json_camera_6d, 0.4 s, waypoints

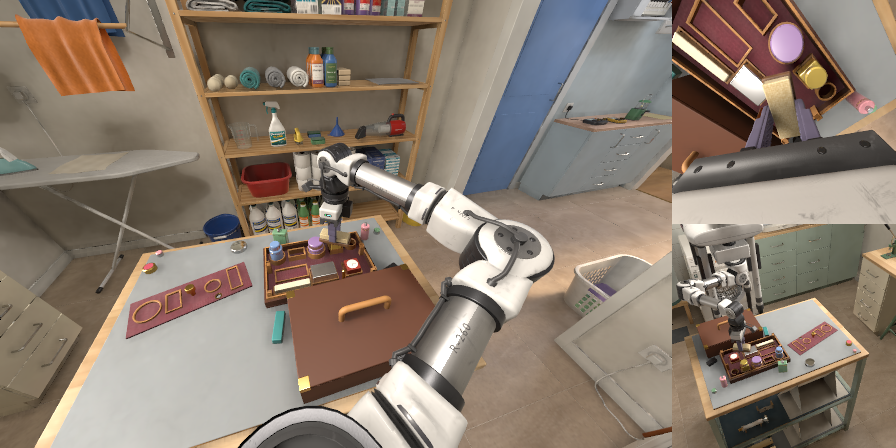R -3 28 651, 0 78 63, 29 -60 75, 31. Base. Camera 569, 0 -78 -62
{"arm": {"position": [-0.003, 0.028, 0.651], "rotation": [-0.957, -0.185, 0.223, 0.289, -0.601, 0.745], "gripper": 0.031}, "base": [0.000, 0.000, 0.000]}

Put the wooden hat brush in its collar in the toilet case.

{"arm": {"position": [-0.101, 0.062, 0.630], "rotation": [-1.000, 0.008, -0.024, -0.023, -0.625, 0.780], "gripper": 0.020}, "base": [0.000, 0.000, 0.000]}
